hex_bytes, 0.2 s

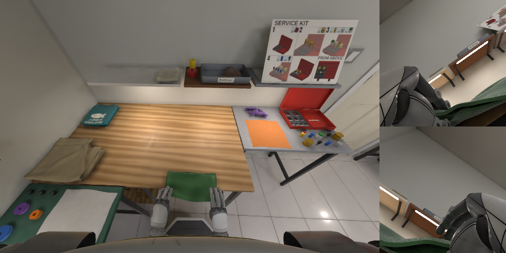R 111 679 172, -3 20 98, 0 -98 20, 36, tips 14 24 134, 25 77 136, 6 77 135, -11 77 131. L -105 692 185, 9 45 89, -4 89 -45, 3, tips 17 -39 134, 27 -56 136, 10 -60 137, -11 -52 132. Base. Head 0 48. Camera 709, 0 74 67, 100 0 0

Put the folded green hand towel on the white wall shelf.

8037FB7E66F68047F5A78800800800800800800800800800800800800800800800800800800FFF800800800800800800800800800800800800800800800800800
